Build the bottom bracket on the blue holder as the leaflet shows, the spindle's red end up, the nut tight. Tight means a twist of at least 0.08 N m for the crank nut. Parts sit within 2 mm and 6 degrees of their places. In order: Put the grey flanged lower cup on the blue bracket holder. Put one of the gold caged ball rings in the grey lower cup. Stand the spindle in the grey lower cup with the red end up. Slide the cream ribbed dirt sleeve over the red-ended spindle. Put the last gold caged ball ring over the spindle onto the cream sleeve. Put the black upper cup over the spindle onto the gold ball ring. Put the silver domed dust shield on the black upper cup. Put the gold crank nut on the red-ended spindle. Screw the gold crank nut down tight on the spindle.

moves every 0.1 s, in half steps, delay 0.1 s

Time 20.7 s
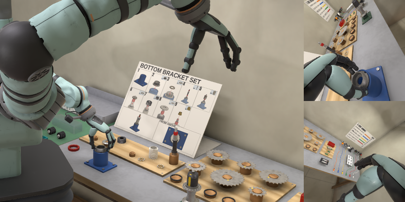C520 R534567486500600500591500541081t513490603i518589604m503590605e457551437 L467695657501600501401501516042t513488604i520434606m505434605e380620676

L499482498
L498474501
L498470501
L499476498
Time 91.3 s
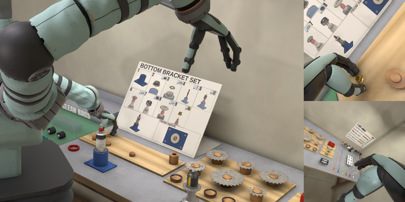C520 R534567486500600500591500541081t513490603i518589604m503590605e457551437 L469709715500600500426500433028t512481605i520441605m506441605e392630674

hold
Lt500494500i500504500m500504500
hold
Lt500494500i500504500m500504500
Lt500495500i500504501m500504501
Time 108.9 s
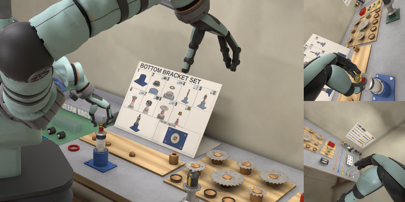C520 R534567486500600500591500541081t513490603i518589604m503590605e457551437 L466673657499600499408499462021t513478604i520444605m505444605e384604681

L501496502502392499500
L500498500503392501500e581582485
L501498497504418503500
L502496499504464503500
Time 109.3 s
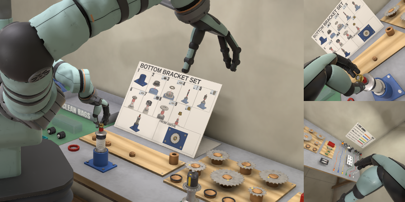C520 R534567486500600500591500541081t513490603i518589604m503590605e458551437 L467673657501600499463500407021t513478604i520444605m505444605e398620678

hold
hold
hold
L497498499t500496500i500505500m500504500
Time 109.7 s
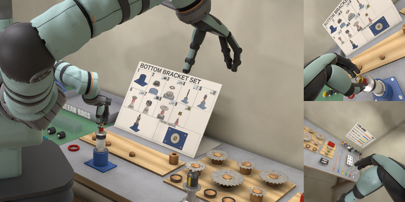C520 R535567486500600500591500541081t513490603i518589604m503590605e458551437 L467673657501600500471500404021t513478604i520444605m505444605e399621678

hold
Lt500496500i500506500m500504500
Lt500497500m500504500
Lt500497500m500504500
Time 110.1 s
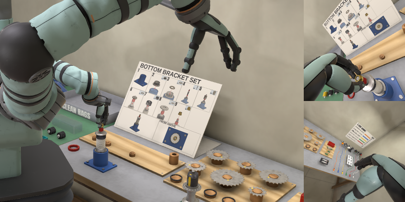C520 R534567486500600500591500541081t513490603i518589604m503590605e457551437 L467673657500600500471500404013t513474604i520449606m505447605e400621678

Lt500501500m500501500
L497498499t500496499i499504499m500501499
Lt501491497i499506498m500503498
Lt501487496i499507497m500505498
hold
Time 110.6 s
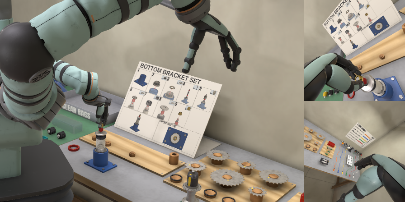C520 R534567486500600500591500541081t513490603i518589604m503590605e458551437 L467673657500600500471500404009t513472604i520451605m505450605e400621678

Li499507498m500505498
L497496499500502500500
L497496499500514500500m500506498
L498498501500532500500t502488496
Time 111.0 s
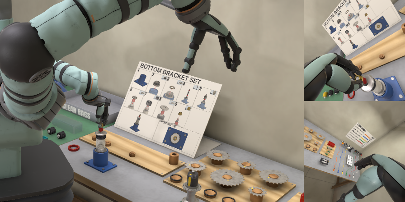C520 R535567486500600500591500541081t513490603i518589604m503590605e458551437 L467673657500600500467500406008t513471604i521452605m505450605e399620678

L497498499500556500500
L497498499498584501500
L497498499497604499500
L497498499499610498500
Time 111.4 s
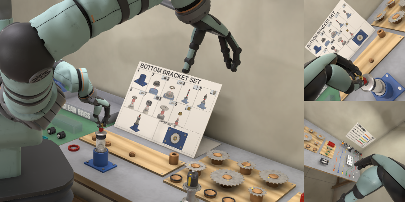C520 R534567485500600500591500541081t513490603i518589604m503590605e458551437 L467673657499600500427499432007t514471604i521452605m505451605e390613680

L497498499499604498500t500488496i498508497
L497500499497594499500
L497500499497586499500e509438504
L498498501497576499500
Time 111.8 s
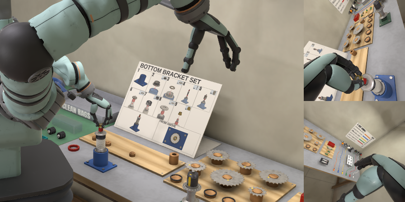C520 R534567486500600500591500541081t513490603i518589604m503590605e457551437 L467673657499600501400499502007t514471604i521453605m505451604e382598681

L497498504498568501500
L499500503500566500500e515504503
L498500501500576500500e513538502
L497498499498594501500
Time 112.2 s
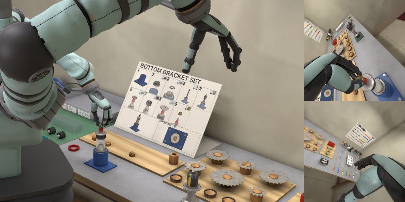C520 R534567485500600500591500541081t513490603i518589604m503590605e457551437 L467673658500600502415499553007t514471604i521453605m505451605e386591682

L497498499496606500500
L499498498498610501500
L499498498499608503500
L500498500501608502500
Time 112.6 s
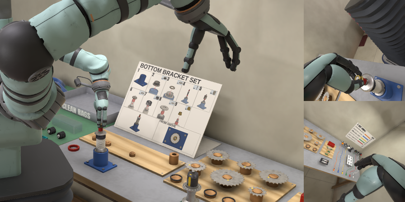C520 R534567486500600500591500541081t513490603i518589604m503590605e457551437 L467673657501600500479500598007t514471604i521453605m505451605e395602682

L499498498501610502500
L497498499501608502500e583506489
L498498501503608501500
L498498501504610503500
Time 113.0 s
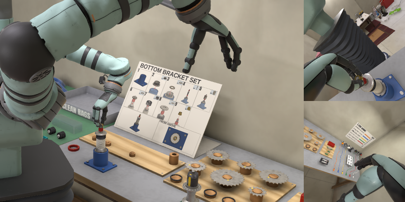C520 R535567486500600500591500541081t513490603i518589604m503590605e457551437 L467673657501600499566500575007t514471604i520453605m505451605e416607680

L498498501504610503500
L500498500503608501500
L499496498503580501500
L498496501503536501500i498506498
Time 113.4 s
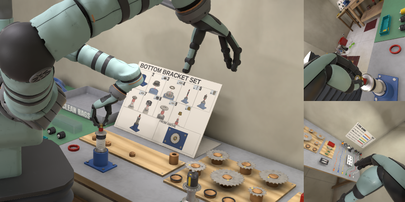C520 R535567485500600500591500541081t513490603i518589604m503590605e457551437 L467673657500600499599500510007t514471604i520453605m505451605e425607677

Lt500490497i498505498
Lt499492498i499504499m500504498
hold
hold
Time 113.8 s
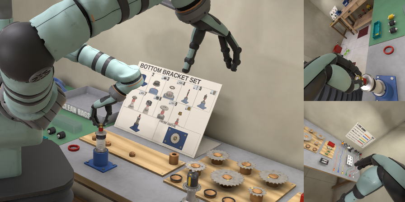C520 R534567486500600500591500541081t513490603i518589604m503590605e457551437 L467673658500600500600500506007t514471604i520452606m505451605e426607676

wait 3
L497496499
hold
Lt500495499i499503499m500503499
L497496499500494500500t500499500i500501500m500501500
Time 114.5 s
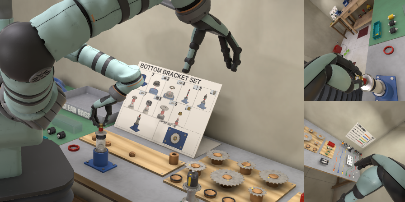C520 R535567486500600500591500541081t513490603i518589604m503590605e457551437 L467673658500600500600500506007t514471604i521452606m505451605e426607676

L497496499500482500500t500501500i500499500m500499500
L497496499500452500500t500501500i500499500m500498500
L497498499500424500500t500501500i500498500m500498500
L498498501500408500500t500502500i500497500m500497500
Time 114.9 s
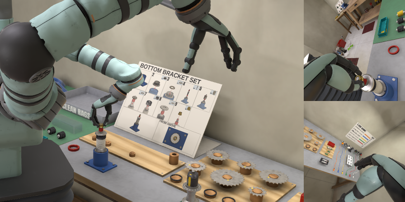C520 R535567485500600500591500541081t513490603i518589604m503590605e457551437 L467673657500600500597500525011t513473605i521451606m505449606e424607677

L496498502499398498500t500505499i500493499m500495499
L496498502499394498500i499494499
L497498499500394500500t500503500e428488514
L497498499500394500500t499500500m500499500
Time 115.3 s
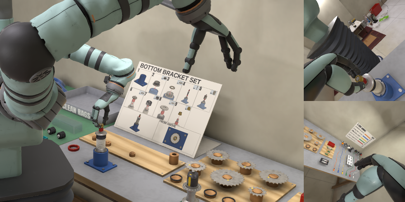C520 R534567486500600500591500541081t513490603i518589604m503590605e457551437 L467673658499600500544500590021t513478604i520444605m505444605e410605681

L497496499499394498500
L497496499499392498500t500499500
L497498499501394497500e423462501
L497498499501394497500
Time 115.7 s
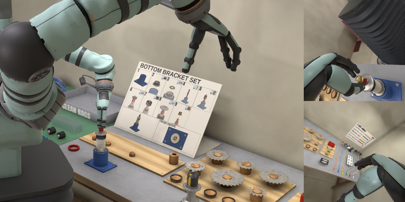C520 R534567486500600500591500541081t513490603i518589604m503590605e457551437 L467673658499600501464499593021t513477604i520443605m505444605e393599682

L497498499501398497500
L497496499501414497500
L498494496498430496500
L499496494499436498500
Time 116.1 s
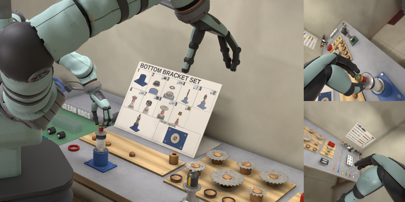C520 R534567486500600500591500541081t513490603i518589604m503590605e458551437 L467673658499600501411499546021t513477604i520443605m505444605e386591682

Re500500500 L499498494500432500500e477522496
L500498496499426498500
L498496501501418497500e485554494
L501496502502406499500
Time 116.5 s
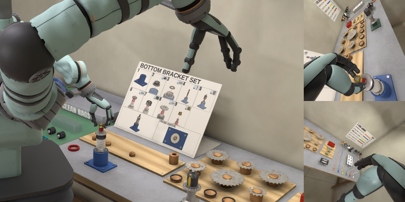C520 R534567486500600500591500541081t513490603i518589604m503590605e458551437 L467673657499600499400499494021t513477604i520443605m505444605e382598681

L501496502502396499500
L501496502502392499500
L500498500503392501500
L499498498504394503500
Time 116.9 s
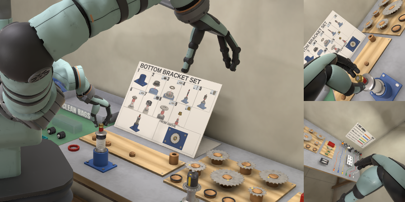C520 R534567486500600500591500541081t513490603i518589604m503590605e458551437 L467673658500600498427499432021t513477604i520443605m505444605e387612680

L499498498504404503500e583558482
L502498499504446503500
L500498500502484504500
hold
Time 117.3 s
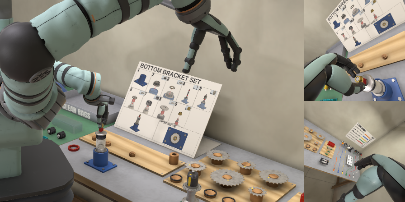C520 R535567486500600500591500541081t513490603i518589604m503590605e458551437 L467673658501600500483500402021t513477604i520443605m505444605e401624677

hold
L497496499
Lt500501500i500499500
L499498498500502500500t500496500i500504500m500504500
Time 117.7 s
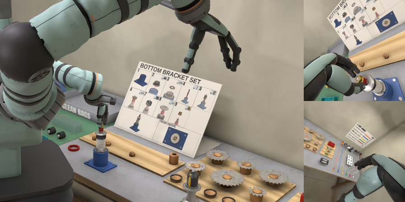C520 R534567486500600500591500541081t513490603i518589604m503590605e457551437 L467673658500600500484500401021t513477604i520443605m505444605e402624677

L497498499500506500500
L498496501500506500500m500504500
L498496501500506500500t500497500i500504500m500504500
L497498499500522500500t500497500i500504500m500504500
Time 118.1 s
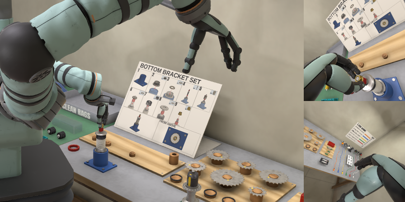C520 R534567485500600500591500541081t513490603i518589604m503590605e458551437 L467673657500600500480500402014t513474604i520447605m505448605e401624677

L497498499500546500500t500496500i500504500
L497498499499572498500t500498499i500500499m500501499
L496498500499594498500t500493498i499502499m500502499
L497498499499606498500t500489496i499504498m500504498
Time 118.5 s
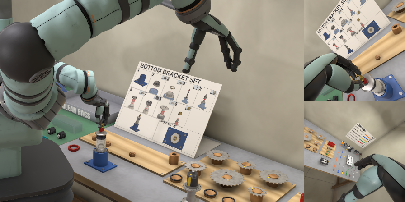C520 R535567486500600500591500541081t513490603i518589604m503590605e458551437 L467673657499600500442499419010t514472604i520449605m505450605e389616679

L497496499499610498500t500489496
L497496499499604498500t500489497i499505499m499506498
L497498499497596499500e489422506
L499498498497590499500t499490497
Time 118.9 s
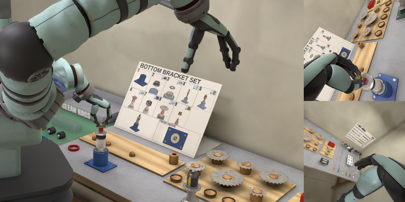C520 R534567486500600500591500541081t513490603i518589604m503590605e457551437 L467673657499600501403499477008t514471604i520450605m505450605e381602681

L499498503497580499500t499489496i499506498m500506498
L500498504497572499500
L499498503500572500500
L498498501500586500500e528518505
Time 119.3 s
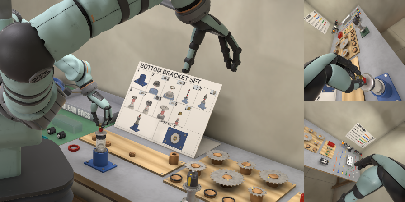C520 R534567485500600500591500541081t513490603i518589604m503590605e458551437 L467673658499600501411499545007t514471604i520451605m504451605e386593682

L499498498498602501500
L499496498497608499500
L499496498498608501500
L499496498499608503500
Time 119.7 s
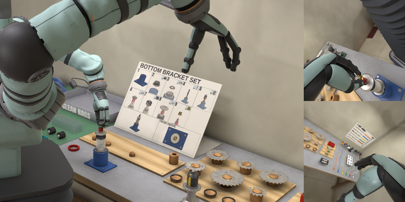C520 R534567486500600500591500541081t513490603i518589604m503590605e457551437 L467673658501600500458500591007t514471604i520451605m504451605e393599682

L499496498501608502500t498489496m501507497
L499496498503608501500e586514490
L499496498503610501500
L498496501504610503500
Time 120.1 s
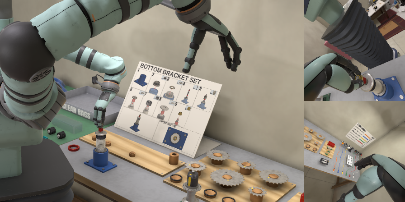C520 R535567486500600500591500541081t513490603i518589604m503590605e457551437 L467673657501600499548500588008t513471604i520451605m506450605e414606680

L498496501504608503500
L500496500503608501500
L500496500503598501500
L498496501503558501500
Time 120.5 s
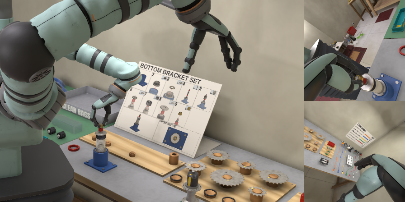C520 R535567486500600500591500541081t513490603i518589604m503590605e457551437 L467673657500600499597500525008t513471604i520451605m506450605e425607677

L498496501503520501500
Lt500490497i500503499m499506497
Lt499493498m499505498
L498496501502498499500t500495499i500502500m500504499
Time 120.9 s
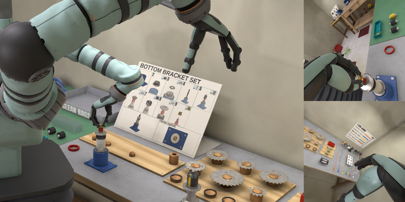C520 R534567485500600500591500541081t513490603i518589604m503590605e457551437 L467673658500600500600500508008t512471604i520451605m506450605e426607676

L497496499502494499500t500498500i499500500m500501500
L497496499500482500500t501500500i499499500m501499500
L497498499500452500500t500501500i500498500m500498500
L498498501500424500500t500501499m500498499
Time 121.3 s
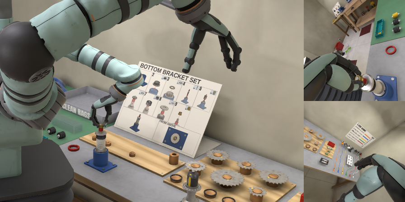C520 R535567485500600500591500541081t513490603i518589604m503590605e457551437 L467673658500600500599500515010t512472605i520450605m506449606e425606677

L496498502499406498500t500502499i500498499m500498499
L496498500499398498500t500504500i500497500m500497500
L496496500500394500500t500504500
L497496499500394500500t500502500m500498500
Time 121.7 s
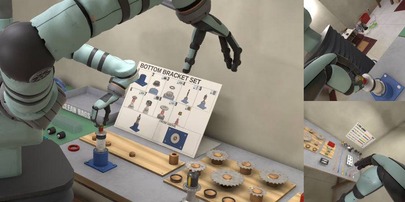C520 R535567486500600500591500541081t513490603i518589604m503590605e457551437 L467673658500600500567500574015t512475604i520448605m506447605e417606679

L497498499499394498500i500499500m500498500
L497498499499394498500i500498500e421478509
L497498499499394498500
L497498499499394498500
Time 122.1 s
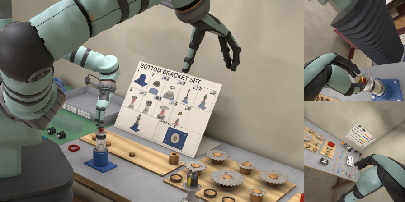C520 R534567486500600500591500541081t513490603i518589604m503590605e457551437 L467673658499600501492499600019t512477604i520445605m506444605e401603682

L497496499501394497500
L497498499501398497500
L499496498501412497500
L498496496499428498500t501501501
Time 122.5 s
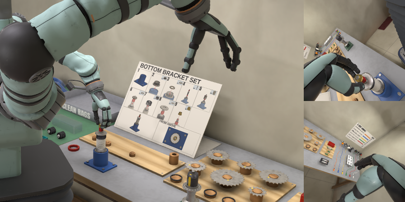C520 R534567486500600500591500541081t513490603i518589604m503590605e458551437 L467673658499600501422498563020t512477604i520444605m506444605e388595682

L499496494498436496500
Re500500500 L499498494499432498500e475524496
L499496498500424500500
L499496503502414499500e488558495
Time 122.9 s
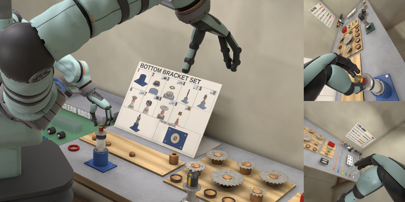C520 R534567486500600500591500541081t513490603i518589604m503590605e458551437 L467673657498600499400498507021t513478605i520444605m506444605e382596681

L500496500501404497500
L500496500502396499500
L500496500503392501500
L500498500503392501500
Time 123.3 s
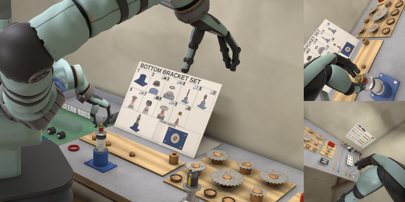C520 R534567486500600500591500541081t513490603i518589604m503590605e458551437 L467673657500600498416499445021t513478605i520444605m506444605e385608680

L500498500504394503500
L502498499504410503500e585544485
L503496496504452503500
L499496498504486503500
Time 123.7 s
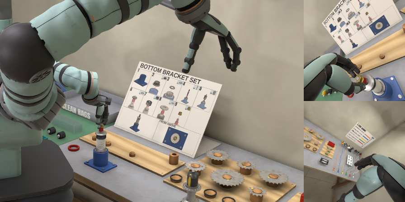C520 R535567486500600500591500541081t513490603i518589604m503590605e458551437 L467673658501600499483500401021t513478605i520444605m506444605e402623677

L496498500501498502500
hold
L497498499
hold
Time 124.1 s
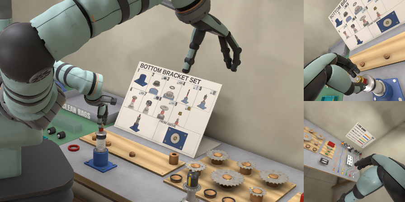C520 R534567486500600500591500541081t513490603i518589604m503590605e458551437 L467673658500600500486500401021t513478605i520444605m506444605e403624677

hold
hold
L497500499
hold
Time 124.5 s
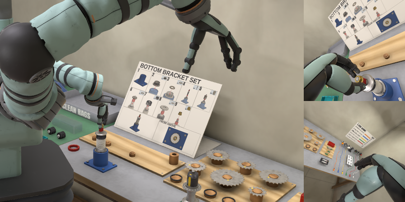C520 R535567485500600500591500541081t513490603i518589604m503590605e458551437 L467673657500600500485500401021t513478605i520444605m506444605e403624677

L497498499
hold
Lt500498500m500502500
Lt500494500i500504500m500505500
Lm500505500
Lt499494500i500504500m500506500
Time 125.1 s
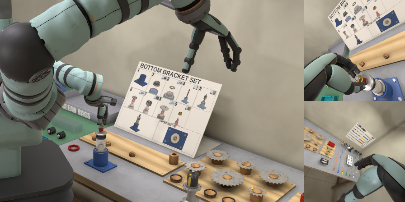C520 R534567486500600500591500541081t513490603i518589604m503590605e458551437 L467673657500600500485500401015t513475605i520446605m506447605e403624677

Li500505500
Lt500495499i500501500m499502499
Lt501491497i499502499m499503498
Lt501490496m499504497
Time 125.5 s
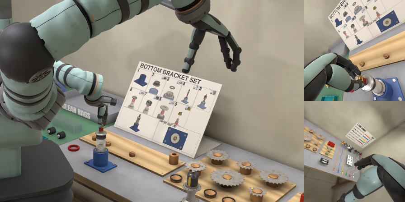C520 R534567485500600500591500541081t513490603i518589604m503590605e458551437 L467673657500600500485500401010t513472605i520449605m505449606e403624677

Lt500493497m500503498
Lt500493497i499503498m500504498
L498496501500502500500
L498496501500516500500t500492498i500504499
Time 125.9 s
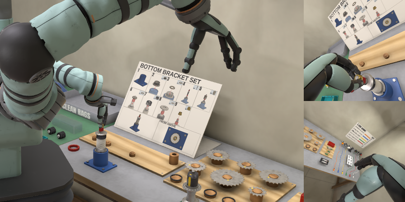C520 R534567486500600500591500541081t513490603i518589604m503590605e458551437 L467673657500600500485500401009t513470604i519449605m505449605e403624677

L499496498500532500500
L497496499499558498500m500504499
L496498500499588498500t500491497i499505499m500505498
L497498499500604500500t500490496
